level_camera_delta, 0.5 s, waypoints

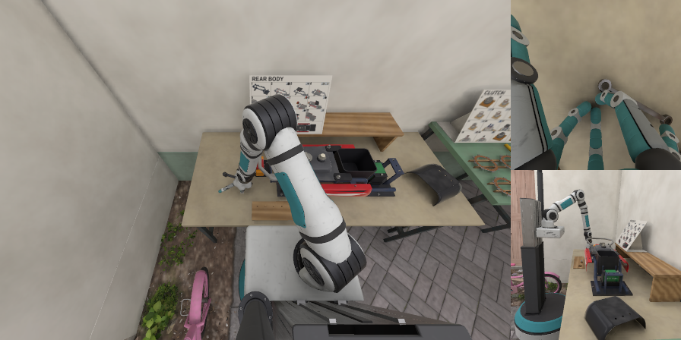R -82 886 468, -17 95 25, 92 6 39, 157, tips 0 -127 121, 11 -3 147, 69 95 129, -10 13 147, -15 -5 147. Base. Head 0 57. Camera 906, 0 84 54, 100 0 0

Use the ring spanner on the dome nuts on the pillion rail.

R487493513471500473501t500500500i500500500m500500500r500500500l500500500 B500500500
